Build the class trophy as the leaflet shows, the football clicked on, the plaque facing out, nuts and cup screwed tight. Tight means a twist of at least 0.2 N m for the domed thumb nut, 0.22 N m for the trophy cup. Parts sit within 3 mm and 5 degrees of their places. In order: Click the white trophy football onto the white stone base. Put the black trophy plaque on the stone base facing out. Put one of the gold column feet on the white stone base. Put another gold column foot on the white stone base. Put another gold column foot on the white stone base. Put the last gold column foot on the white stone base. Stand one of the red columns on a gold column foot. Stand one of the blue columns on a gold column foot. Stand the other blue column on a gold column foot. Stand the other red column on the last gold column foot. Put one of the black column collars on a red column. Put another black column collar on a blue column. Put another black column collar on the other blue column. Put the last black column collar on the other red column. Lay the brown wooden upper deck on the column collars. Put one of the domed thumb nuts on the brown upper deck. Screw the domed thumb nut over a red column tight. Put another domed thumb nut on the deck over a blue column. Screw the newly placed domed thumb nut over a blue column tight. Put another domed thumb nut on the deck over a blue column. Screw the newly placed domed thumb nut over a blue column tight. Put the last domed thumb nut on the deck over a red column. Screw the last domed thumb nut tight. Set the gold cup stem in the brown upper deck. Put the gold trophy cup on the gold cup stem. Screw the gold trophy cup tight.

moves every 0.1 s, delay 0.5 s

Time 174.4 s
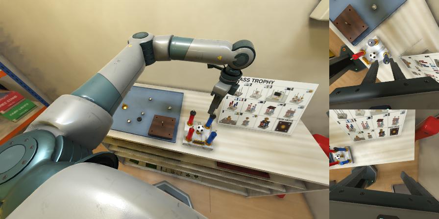C549 R637563291500600500588500453128e657521213 L558602340500600500569500573042e476540365 E528549

L429522511499511501500
L431526511500511501500e428517492
L432530511500510501500e429518488
L433531510500510500500e429518483
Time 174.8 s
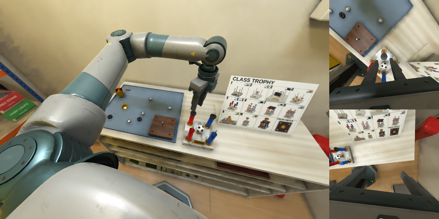C549 R637563291500600500588500453128e658522213 L537602344501600501576499564044e456540368 E528549

L433531510500510500500e429518478
L432531510500510501500e431516475
L433531510500510501500e433514470
L433530510500510501500
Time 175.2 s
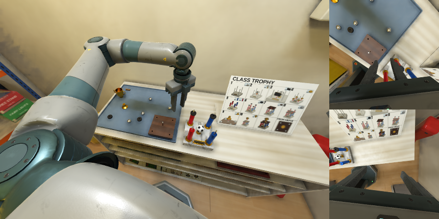C549 R637563291500600500588500453128e658521213 L512610348501600500585499553046e426547367 E528549

L435529510500510500500
L437530510500510500500
L444528509500509500500
L452526508500507501500
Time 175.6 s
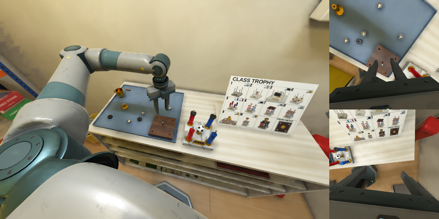C549 R637563291500600500588500453128e658522213 L493619352501600500589499545046e409551361 E528549

L465526505500505501500
L476525503
L487521501501502500500
L493515500
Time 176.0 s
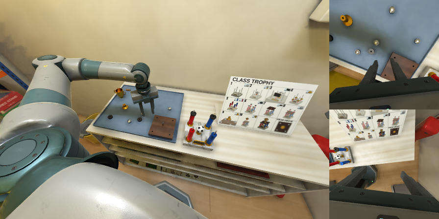C549 R637564291500600500588500453128e658522213 L473630355501600500594499534046e388556350 E528549

hold
hold
hold
L500500499
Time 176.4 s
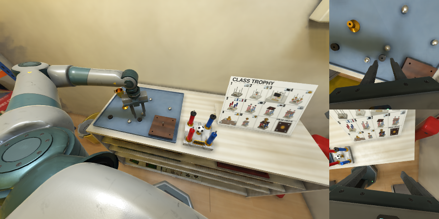C549 R637564292500600500588500453128e658522213 L460639358500600499596500528046e378558342 E528549

hold
hold
hold
hold
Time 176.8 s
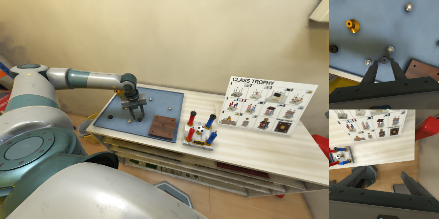C549 R637564291500600500588500453128e658522213 L458643358500600500596500527046e376559340 E528549

L501499499
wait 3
L500504499
L500510499500501500500
L500514499
L500515500500502500500
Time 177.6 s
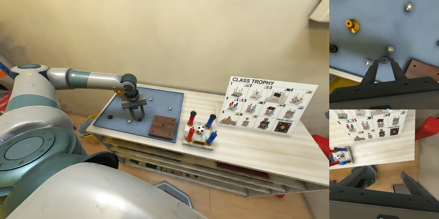C549 R637564291500600500588500453128e658522213 L458643358500600500596500527046e377559341 E528549

hold
L500506499
hold
hold
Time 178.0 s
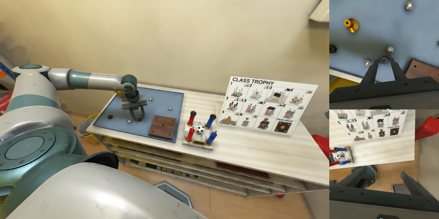C549 R637564291500600500588500453128e658522213 L459645358500600500596500526046e377559341 E528549

hold
L500499499500500500460
L500499499500500500460
L500499499500500500468
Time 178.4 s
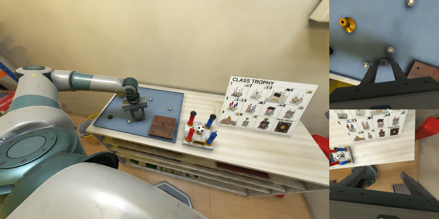C549 R637564291500600500588500453128e658522213 L459648358500600500597500525046e377561341 E528549

hold
hold
hold
L500492499
L502485498
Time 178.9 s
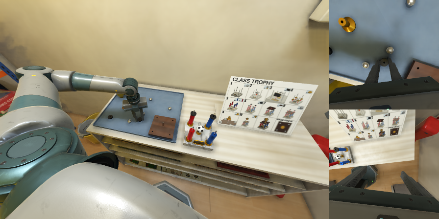C549 R637564291500600500588500453128e658522213 L459648358500600500597500525030e378561341 E528549

L512474494
L524467489
L539464483
L551464479
L557466476e554494538
L560466475e562492539
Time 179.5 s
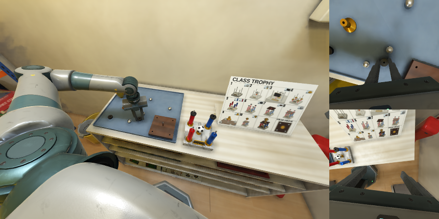C549 R637564291500600500588500453128e658522213 L459646357500600500597500525030e377561341 E528549

L560466474e566488537
L561467474
L561466474
L561467474
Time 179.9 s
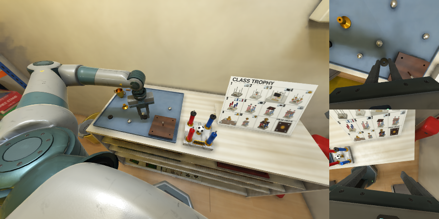C549 R637564292500600500588500453128e658522213 L472635353500600500597500525030e385559348 E528549

L561467473
L561467473
L561467474e578478511
L561468474
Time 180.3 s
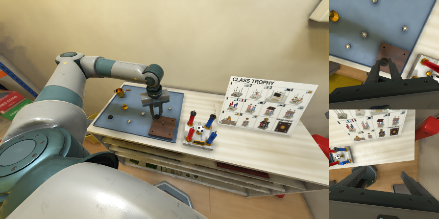C549 R637564291500600500588500453128e658522213 L491624345500600500597500525030e405556360 E528549

L562472474
L563477473
L563484473
L562488473500501499500
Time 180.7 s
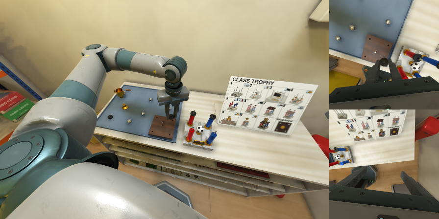C549 R637564291500600500588500453128e658522213 L511614337500600500597500525030e429552367 E528549

L557492475
L550493478e555492486
L541495482
L532495486
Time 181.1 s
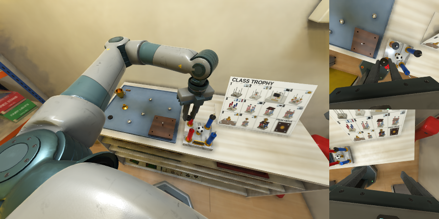C549 R637565291500600500588500453128e658522213 L531606328499600500597501525030e454545369 E528549

L523497490
L515497493
hold
hold
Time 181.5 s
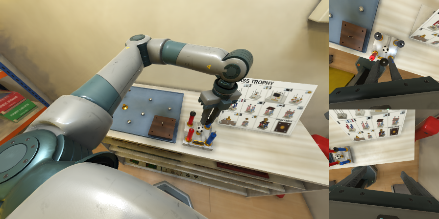C549 R637565291500600500588500453128e657522213 L549603321499600500597501524030e476543365 E528549

L500499499
hold
hold
hold
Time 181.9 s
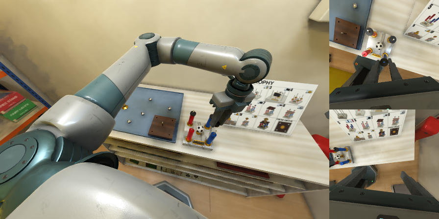C549 R637564291500600500588500453128e657522213 L557602318500600500597500524030e485541362 E528549

hold
L497499500
hold
hold
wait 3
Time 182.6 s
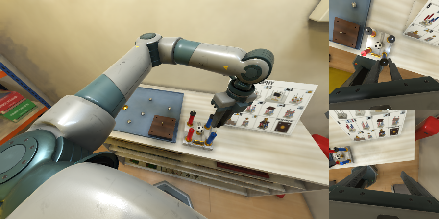C549 R637564291500600500588500453128e657522213 L558602317500600500597500524030e486541362 E528549

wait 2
L500504495
L501508491
L502513489
L502514489
L501514492
L499513495500500500500
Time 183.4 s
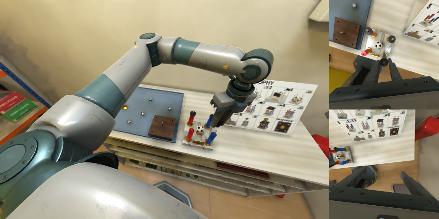C549 R637564291500600500588500453128e657522213 L558602318500600500597500524030e485541362 E528549

L499512498
L498512499
L499511499
L499510499
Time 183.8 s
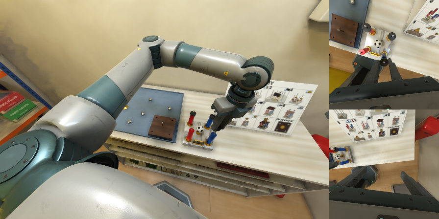C549 R637564291500600500588500453128e657522213 L559606314500600500597500524030e488543361 E528549

L499507499
hold
hold
hold
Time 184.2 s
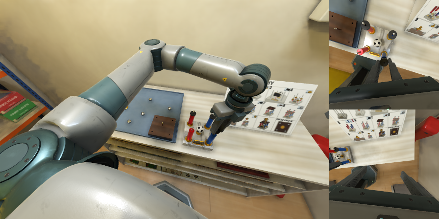C549 R637564291500600500588500453128e657522213 L559610314500600500597500524030e489545361 E528549

hold
L498504500
L498509500
L498512500
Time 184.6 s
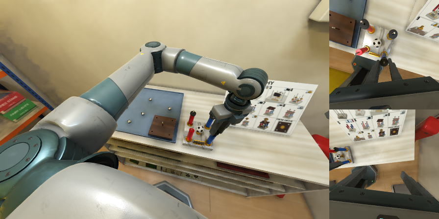C549 R637564291500600500588500453128e657522213 L559613314500600500597500524030e489547361 E528549

L499511500
L499508500
hold
L499501499
hold
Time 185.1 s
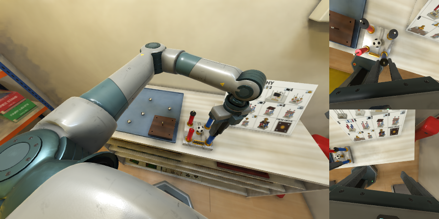C549 R637564291500600500588500453128e657522213 L559614314500600500597500524030e489548361 E528549

hold
L499500499500500500514
L499500499500500500512
hold
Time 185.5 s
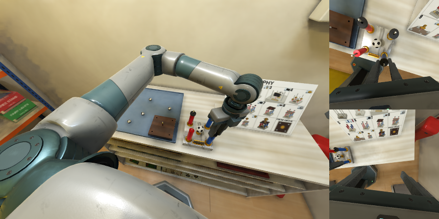C549 R637564291500600500588500453128e657522213 L559617314500600500597500524030e489550361 E528549

hold
hold
hold
L498492500
L498484500
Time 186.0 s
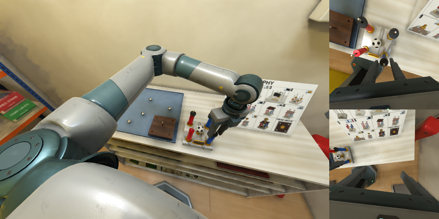C549 R637564291500600500588500453128e657522213 L559617314500600500597500524042e489550361 E528549

L496469501
L490459502
L475458507
L459467512
L444482517
L435496520
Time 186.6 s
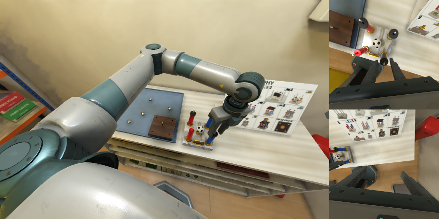C549 R637564291500600500588500453128e657522213 L559614314500600500597500524042e489549361 E528549

L431505522e428505515
L429509522500500501504
L429511522
L429513521
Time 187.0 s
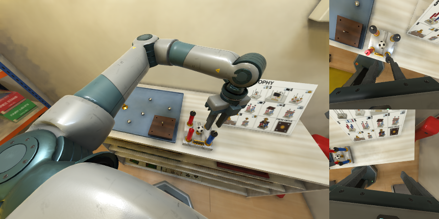C549 R637564291500600500588500453128e657522213 L551603316500600500597500524042e482542363 E528549

L429515521
L429516521
L430517522e414514487
L430518521e414512480
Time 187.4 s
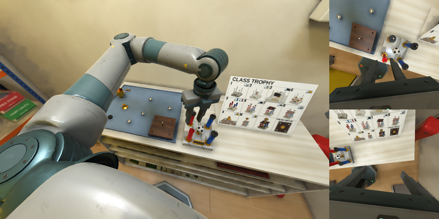C549 R637564291500600500588500453128e658522213 L529604323501600500597499524046e461542368 E528549

L430518521
L430518521
L430517521
L430517521
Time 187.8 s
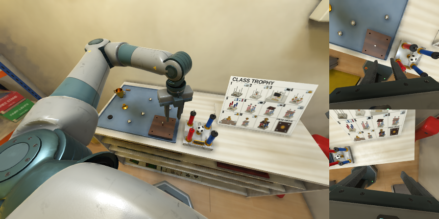C549 R637564291500600500588500453128e658522213 L507609331500600500597500524046e435547368 E528549

L431517521
L431518521
L431518521
L430517521
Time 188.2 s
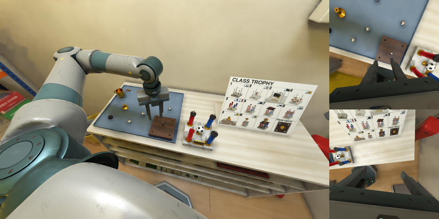C549 R637565291500600500588500453128e658522213 L483616339500600500597500524046e400553357 E528549

L430517521
L431517521
L431517521
L431517522e468493450
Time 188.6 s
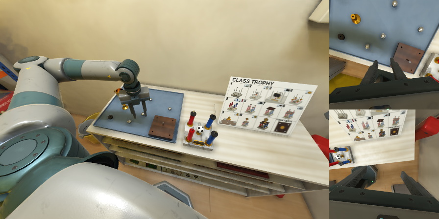C549 R637565291500600500588500453128e658522213 L463621345500600500597500524046e381554345 E528549

L432517521e473494455
L435517520e479495461
L442517518e484496469
L451519515e489497478
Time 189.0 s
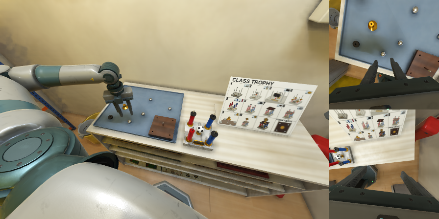C549 R637565292500600500588500453128e658522213 L442627352500600500597500524046e363553326 E528549

L464522510e494499488
L476523507
L487520503
L494515501
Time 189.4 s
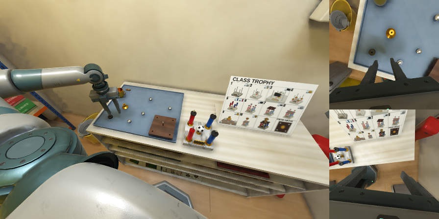C549 R637564292500600500588500453128e658522213 L420632359500600500597500524046e354550311 E528549

hold
L499503499
hold
hold
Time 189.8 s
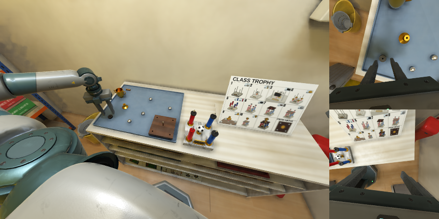C549 R637563292500600500588500453128e658522213 L409639363500600500597500524046e351549305 E528549

hold
hold
hold
L501499499
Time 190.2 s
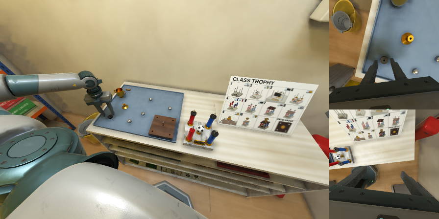C549 R637564292500600500588500453128e658522213 L408642363500600500597500524046e351549305 E528549

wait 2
L501498499
hold
L501499499500500499500
L500499499
L500500499
L500504499
L500510499
L499514498
L499515498
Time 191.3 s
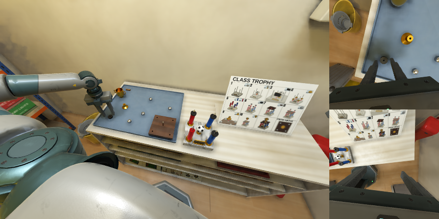C549 R637564292500600500588500453128e658522213 L408642363500600500597500524046e351549305 E528549

L499510498
L500505499
hold
hold
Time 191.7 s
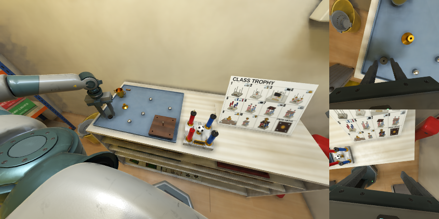C549 R637564292500600500588500453128e658522213 L408644363500600500597500524046e351549306 E528549

hold
L500499499500500500460
L500499499500500500460
L500499499500500500469
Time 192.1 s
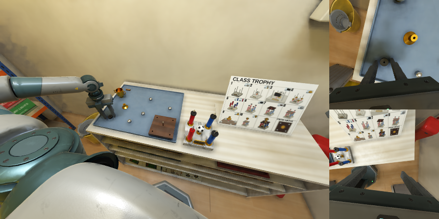C549 R637564292500600500588500453128e658522213 L408647363500600500597500524046e351549306 E528549

hold
hold
hold
hold
hold
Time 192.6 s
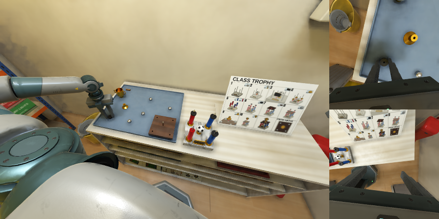C549 R637564292500600500588500453128e658522213 L408648363500600500597500524030e352549307 E528549

L501493499
L503486498
L513475495
L524468491
L541468486
L554472482
L562476479
L565477478
L566478478e528509547
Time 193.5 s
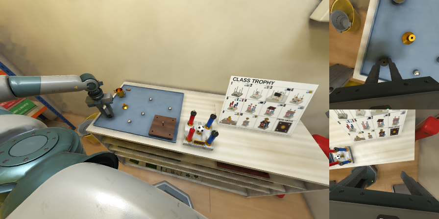C549 R637564292500600500588500453128e658522213 L409644362500600500597500524030e351549306 E528549

L566478477e535507552
L566478478500501500500e541505555
L566479477e548504557
L566479478e552503557
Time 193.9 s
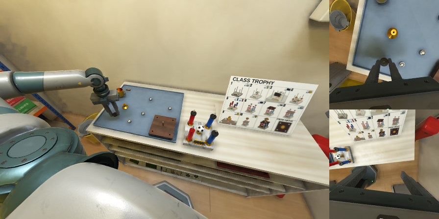C549 R638564292500600500588500453128e658522213 L424635358500600501597500524030e354550312 E528549

L566479477e559500557
L566478477
L566478477
L566478478
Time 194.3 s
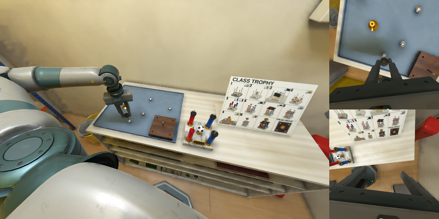C549 R637564292500600500588500453128e658522213 L445629351500600500597500524030e364553327 E528549

L566478478e579491544
L566479478e582489538
L566478477e582486532
L566479477
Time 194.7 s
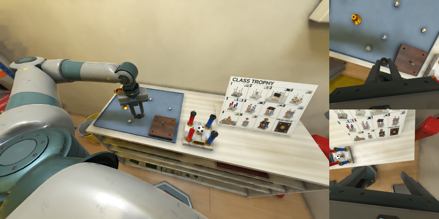C549 R637564292500600500588500453128e658522213 L467622344500600501597500524030e382554346 E528549

L566479477500501499500
L564479478
L562480479
L556482480
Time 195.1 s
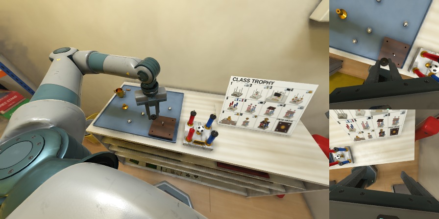C549 R637564291500600500588500453128e658522213 L488615337500600501597500524030e407551361 E528549

L549484482e558486500
L540486486
L531489489
L522492492
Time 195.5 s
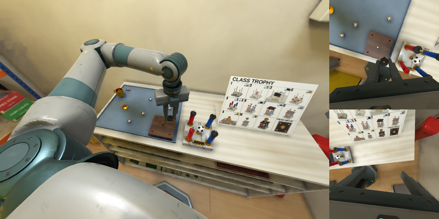C549 R637564291500600500588500453128e658522213 L509608331500600500597500523030e434547368 E528549

L514494495
L507496497
hold
hold
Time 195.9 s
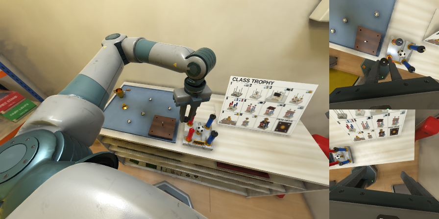C549 R637564291500600500588500453128e657522213 L526603325500600500597500523030e454542369 E528549

hold
hold
hold
hold
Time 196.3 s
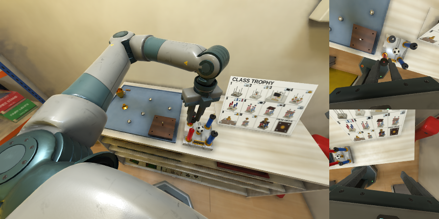C549 R637564291500600500588500453128e658522213 L532601323500600500597500523030e461541368 E528549

L498500500
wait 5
L500503495
L501508491
L501513489
L501515489
L500515492
L499514495
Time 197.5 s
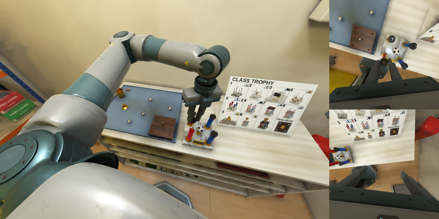C549 R637564291500600500588500453128e658522213 L532601323500600500597500523030e461541368 E528549

L499512498
L499511499
L499511500
L499510499
